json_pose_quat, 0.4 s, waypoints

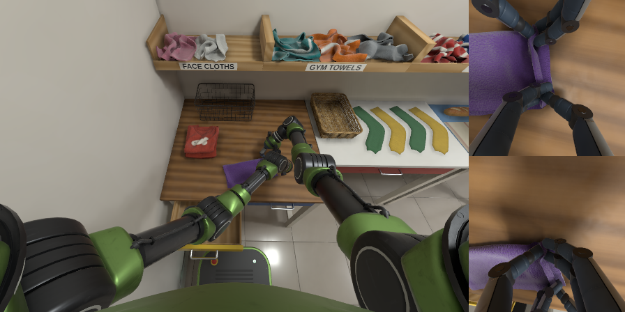R 637 -187 792, -15 10 -98, 17 -98 -13, 0, tips 0 -13 145, 12 2 145, -12 0 146. L 546 -217 793, 27 10 -96, 10 -99 -7, 0, tips 0 -3 142, 12 0 145, -12 -17 144. Base. Head 0 57. Camera 104 -1 1639, 54 0 -84, 0 -100 0
{"right": {"position": [0.637, -0.187, 0.792], "rotation": [0.058, -0.992, -0.088, 0.069], "gripper": 0.000, "thumb": [0.000, -0.013, 0.145], "index": [0.012, 0.002, 0.145], "middle": [-0.012, 0.000, 0.146]}, "left": {"position": [0.546, -0.217, 0.793], "rotation": [0.042, -0.988, -0.045, -0.141], "gripper": 0.000, "thumb": [0.000, -0.003, 0.142], "index": [0.012, 0.000, 0.145], "middle": [-0.012, -0.017, 0.144]}, "base": [0.000, 0.000, 0.000], "head": [0.000, 0.999]}

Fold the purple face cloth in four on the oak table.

{"right": {"position": [0.632, -0.176, 0.827], "rotation": [0.021, -0.994, -0.086, 0.063], "thumb": [0.000, 0.011, 0.132], "index": [0.012, -0.015, 0.136], "middle": [-0.012, -0.019, 0.135]}, "left": {"position": [0.542, -0.206, 0.827], "rotation": [0.006, -0.988, -0.040, -0.149], "thumb": [0.000, -0.025, 0.126], "index": [0.012, 0.021, 0.132], "middle": [-0.012, 0.002, 0.137]}, "head": [0.000, 0.998]}
